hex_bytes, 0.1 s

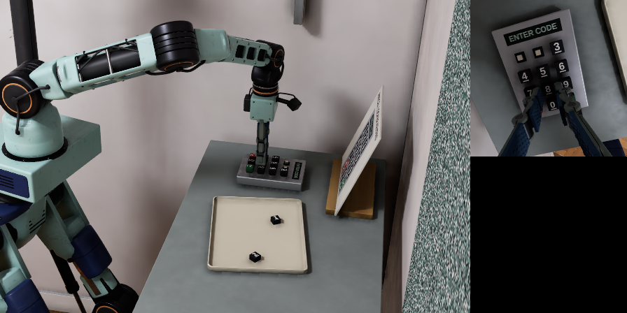R 99 1005 1790, 0 100 0, -17 0 -98, 22. Base. Camera 1067, 1 49 87, 100 -3 0

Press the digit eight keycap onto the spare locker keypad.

800800800800800800C2D800800800
